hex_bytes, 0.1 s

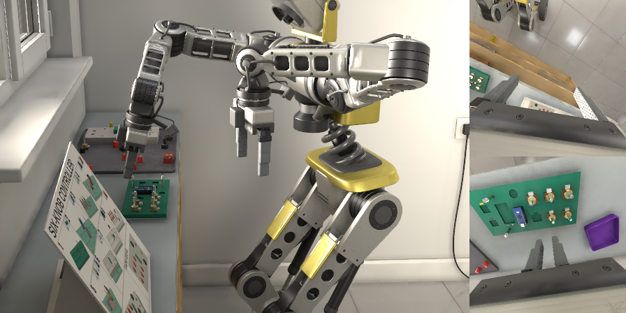R -258 614 1639, -24 97 -3, 13 0 -99, 19. L 40 487 1374, 0 100 0, 34 0 -94, 110. Base. Camera 710, 0 33 94, 100 -1 0

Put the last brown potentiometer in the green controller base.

79C6A081D80D7CD833D42800800800800800800000800800800
